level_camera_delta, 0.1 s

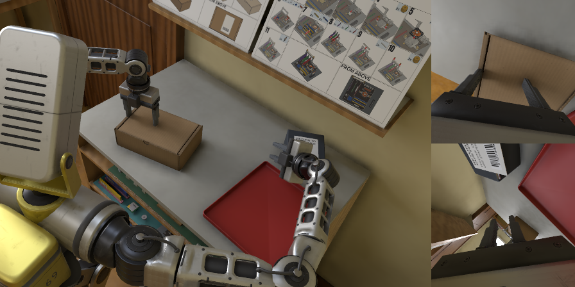R 233 799 744, -38 49 79, -18 80 -58, 26. L -175 841 903, 1 100 1, 93 0 -38, 87. Base. Camera 929, 5 72 69, 100 -7 0

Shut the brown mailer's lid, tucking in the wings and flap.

R558512475511495496500 L501510500498499498501 B500500500
